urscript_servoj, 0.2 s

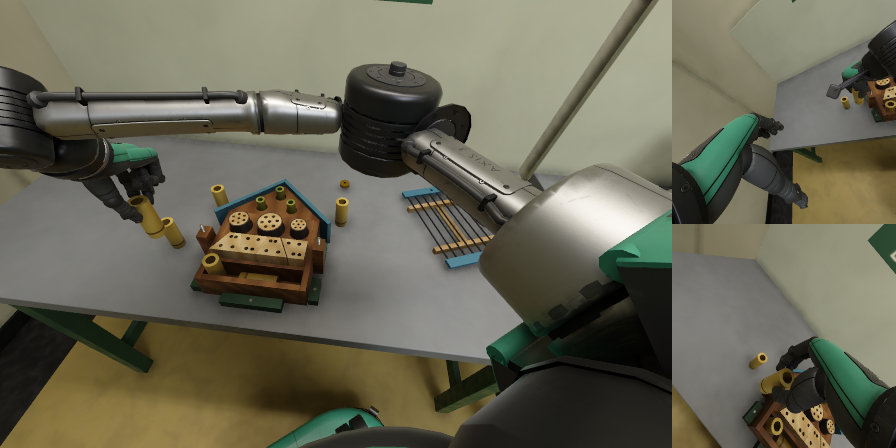R joints 94 6 -86 85 51 -95 90, 526 84 192, 0 0 -100, 97 -25 0, 23, tips 15 29 124, 24 66 125, 6 68 125, -10 43 56, -22 42 51. L joints 107 85 -62 117 94 -91 24, 410 331 396, 0 0 -100, -99 16 0, 96, tips 15 12 123, 21 -106 124, 4 -106 125, -13 -107 122, -28 -104 102. Torso joints 272. Base. Head -28 43. Camera 115 -39 505, 58 -34 -74, -46 -88 4
servoj([1.6433, 0.0976, -1.5013, 1.4819, 0.8977, -1.6613, 1.5780]) # right
rq_move(194) # right
set_thumb([0.015, 0.029, 0.124]) # right
set_index([0.024, 0.066, 0.125]) # right
set_middle([0.006, 0.068, 0.125]) # right
set_ring([-0.010, 0.043, 0.056]) # right
set_little([-0.022, 0.042, 0.051]) # right
servoj([1.8748, 1.4767, -1.0792, 2.0410, 1.6461, -1.5904, 0.4272]) # left
rq_move(0) # left
set_thumb([0.015, 0.012, 0.123]) # left
set_index([0.021, -0.106, 0.124]) # left
set_middle([0.004, -0.106, 0.125]) # left
set_ring([-0.013, -0.107, 0.122]) # left
set_little([-0.028, -0.104, 0.102]) # left
set_torso([0.272])
set_base([0.000, 0.000, 0.0000])
set_head([-0.4860, 0.7499])

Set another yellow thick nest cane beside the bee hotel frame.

servoj([1.6035, -0.0607, -1.5478, 1.3015, 0.8476, -1.5961, 1.5938]) # right
rq_move(234) # right
set_thumb([0.015, 0.037, 0.122]) # right
set_index([0.023, 0.062, 0.124]) # right
set_middle([0.005, 0.063, 0.123]) # right
servoj([1.8749, 1.4736, -1.0793, 2.0393, 1.6455, -1.5907, 0.4286]) # left
set_base([0.000, 0.000, -0.0001])
